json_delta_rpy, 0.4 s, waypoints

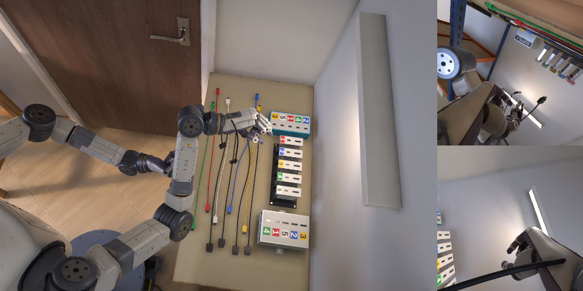R 644 -419 1143, 5 -80 -59, 78 -34 52, 8, tips 15 30 124, 15 63 125, 7 43 74, -10 40 66, -22 39 60. L 536 -222 977, 77 -43 48, 50 87 -3, 18, tips 15 -23 124, 15 -70 126, 6 -44 74, -10 -40 66, -21 -39 60. Base. Camera 207 -480 2000, 37 17 -91, 50 -86 4

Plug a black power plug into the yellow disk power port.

{"right": {"position": {"x": -2.6, "y": 2.9, "z": 8.2}, "rotation": {"roll": 0.0, "pitch": 0.0, "yaw": -0.7}, "thumb": {"thumb_x": -0.2, "thumb_y": 0.0, "thumb_z": 0.0}, "index": {"index_x": 0.5, "index_y": -0.4, "index_z": -0.4}, "middle": {"middle_x": -0.1, "middle_y": 0.5, "middle_z": -0.3}, "ring": {"ring_x": -0.1, "ring_y": -0.2, "ring_z": 0.1}, "little": {"little_x": 0.2, "little_y": 0.0, "little_z": 0.1}}, "left": {"position": {"x": -0.6, "y": -6.2, "z": -3.1}, "rotation": {"roll": 1.3, "pitch": -0.7, "yaw": 1.0}, "thumb": {"thumb_x": 0.1, "thumb_y": 0.0, "thumb_z": 0.0}, "index": {"index_x": -0.1, "index_y": -0.2, "index_z": 0.0}, "middle": {"middle_x": 0.0, "middle_y": 0.1, "middle_z": 0.0}, "ring": {"ring_x": 0.0, "ring_y": 0.0, "ring_z": 0.1}, "little": {"little_x": 0.4, "little_y": 0.0, "little_z": -0.7}}}
